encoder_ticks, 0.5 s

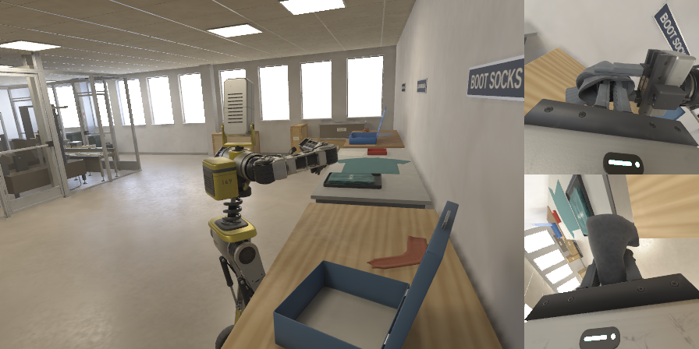R joints 97 11 -92 88 58 -54 -36, 559 112 1120, 62 46 -63, -51 -37 -77, 35. L joints 43 53 -45 106 118 -17 159, 542 115 1131, 59 -81 0, -69 -51 51, 8. Torso joints 465. Base. Camera -532 -1323 1513, 44 86 -24, 88 -47 -6
3147,2171,1005,3046,2707,1436,1634,35,2535,2654,1532,3258,3394,1853,3859,8,465,0,0,2048

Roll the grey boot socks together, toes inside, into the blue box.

3147,2169,1003,3035,2715,1433,1626,26,2414,2716,1658,3312,3477,1810,3775,9,465,0,0,2048
